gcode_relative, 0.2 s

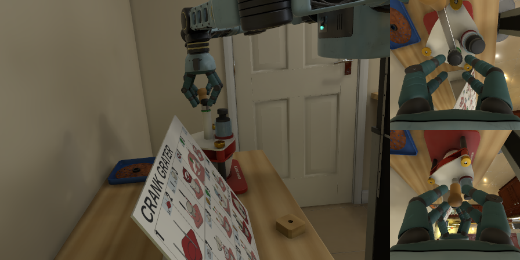R 470 -165 272, -4 53 -85, -100 -6 0, 23, tips 18 -20 131, 19 20 131, -19 20 131, -19 -20 131. L 468 -41 256, 0 0 -100, -97 25 0, 33, tips 18 25 131, 19 -25 131, -19 -22 131, -19 22 131. Base. Camera 480 814 414, 2 -96 -27, -99 0 -10

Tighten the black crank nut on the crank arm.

T1 G91 G1 X0.0 Y0.0 Z0.0 A0.0 B0.0 C0.0 S23.4
T1 M100 (ring) 0.0 1.0 -0.1
T2 G91 G1 X-7.0 Y-2.0 Z0.4 A0.1 B-0.1 C24.9 S32.4
